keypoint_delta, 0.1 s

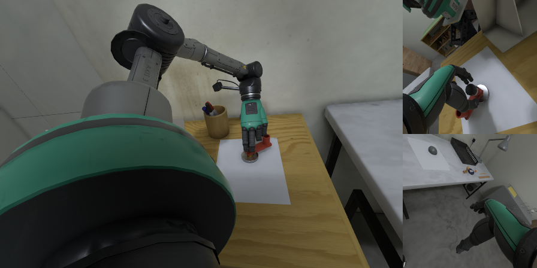R 420 197 -270, 0 100 0, 92 0 39, 96, tips 15 -12 123, 21 106 124, 4 106 125, -13 107 122, -28 104 102. L 75 413 473, -1 100 0, 14 0 99, 47, tips 15 -16 124, 24 -77 125, 6 -78 125, -10 -40 65, -21 -39 58. Base. Head 67 32. Camera 462, -12 59 80, 98 20 0

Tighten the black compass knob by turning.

R500500500 L499499500470500493530501508t500500500i500499500m500500500r500500501l500500501 B500500500
